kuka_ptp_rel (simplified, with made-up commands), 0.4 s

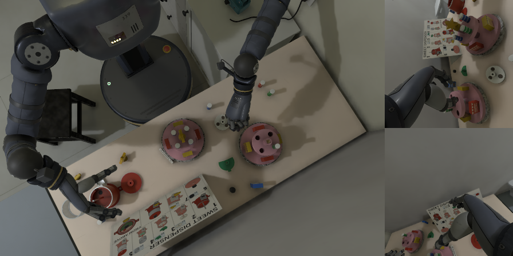R joints 37 47 3 125 65 -90 88, 517 -247 411, 30 79 -54, 87 -45 -18, 96, tips 15 -12 123, 21 106 124, 4 106 125, -13 107 122, -28 104 102. L joints 64 63 -76 122 50 -47 -11, 528 193 181, 50 21 -84, -37 93 1, 33, tips 15 -22 124, 24 -71 125, 6 -71 126, -10 -40 66, -21 -39 60. Torso joints 635. Camera 571 -38 1201, -11 7 -99, 53 85 0

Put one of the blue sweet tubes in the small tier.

R: PTP_REL {A1 -0.01, A2 -0.01, A3 0.00, A4 -0.05, A5 0.00, A6 0.02, A7 -0.04}
L: PTP_REL {A1 -7.49, A2 4.98, A3 -3.56, A4 9.56, A5 -4.56, A6 7.41, A7 -4.92}
L: GRIP(33.8)
